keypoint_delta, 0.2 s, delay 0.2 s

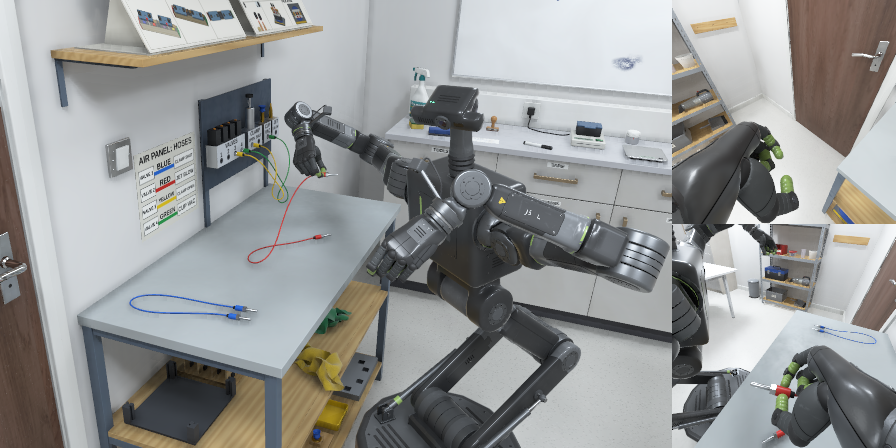R -17 580 1713, 50 86 -13, -24 0 -97, 2, tips 18 34 107, 20 57 108, 6 45 63, -10 42 56, -22 42 51. L 103 509 972, -37 88 31, 65 0 76, 13, tips 17 -27 106, 17 -67 107, 6 -44 74, -10 -40 66, -22 -39 59. Base. Camera 792, 2 39 92, 100 -4 0

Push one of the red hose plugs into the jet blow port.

R518452586475499433461499451t501509495i501490494m500500500r500500500l501500500 L500500500t500500500i500500500m500500500r500500499l501501500 B500500500
